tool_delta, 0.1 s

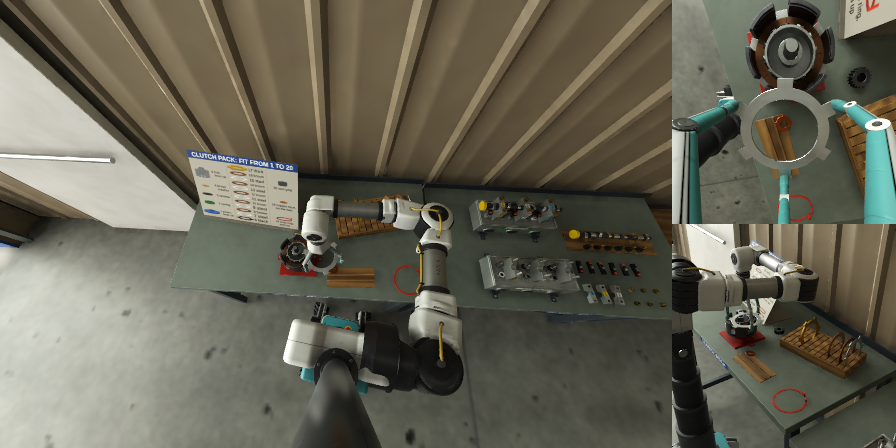R -61 959 302, 1 100 0, 71 -1 71, 152, tips 0 -81 199, 72 41 200, -71 42 200. Base. Camera 1122, 0 91 42, 100 0 0

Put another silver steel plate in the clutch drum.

R568467486500500486485t500523503i470483503m530482504 B500500500
